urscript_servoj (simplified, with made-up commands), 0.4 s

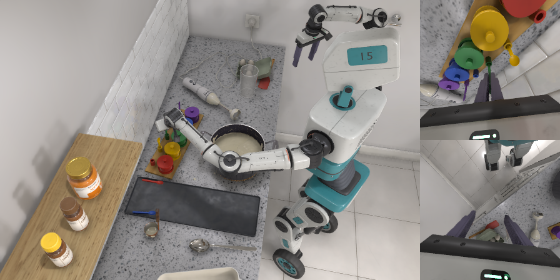R joints 147 45 -110 105 129 -100 75, 372 -216 1194, 7 -2 -100, 32 95 0, 85. L joints 81 50 -66 57 86 -68 -19, 694 411 1005, 53 -21 -82, 37 93 0, 6. Torso joints 365. Base. Camera -235 1132 2320, 42 -47 -77, -75 -66 -1
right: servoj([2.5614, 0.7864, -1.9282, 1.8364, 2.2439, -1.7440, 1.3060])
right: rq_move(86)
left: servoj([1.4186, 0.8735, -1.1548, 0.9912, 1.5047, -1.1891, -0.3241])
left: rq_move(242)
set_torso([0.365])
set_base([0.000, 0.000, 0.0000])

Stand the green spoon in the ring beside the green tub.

left: servoj([1.2436, 1.0370, -1.0817, 1.2052, 1.5798, -0.9473, -0.3331])
left: rq_move(255)
set_base([0.000, 0.000, 0.0002])
